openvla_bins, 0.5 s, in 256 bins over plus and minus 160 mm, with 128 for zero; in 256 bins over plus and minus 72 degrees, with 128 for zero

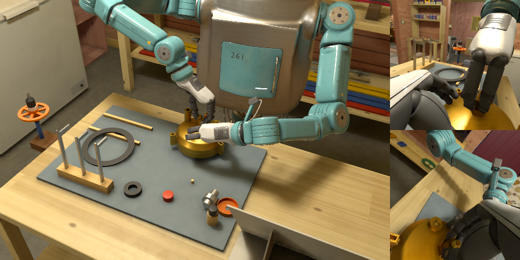R 19 -37 1116, -2 77 64, 80 39 -45, 13, tips 15 32 124, 21 60 125, 4 61 126. L 26 8 1100, -26 6 96, 96 -8 26, 66, tips 16 -6 124, 21 -87 125, 4 -87 126. Base. Camera 792, 1 -77 -64

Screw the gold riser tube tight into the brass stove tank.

129 130 126 126 188 177 0 128 128 128 128 128 128 128 128 128 128 128 128 128 128 128 136 128 128 128 128 128 128 128 128 128 128 128 128
